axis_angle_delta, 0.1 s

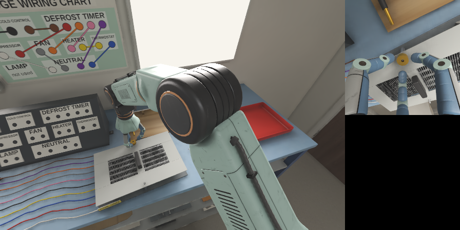R 507 228 86, 0 1 -100, -81 -59 -1, 37, tips 0 -26 147, 23 13 147, -23 14 146. Base. Camera 54 185 633, 69 -22 -69, -30 -95 0

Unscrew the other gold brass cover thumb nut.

position: 0.1 0.0 -1.1; gripper: 2.9; thumb: 0.0 0.5 0.0; index: -0.5 -0.3 0.0; middle: 0.4 -0.2 0.0
base: 0.0 0.0 0.0
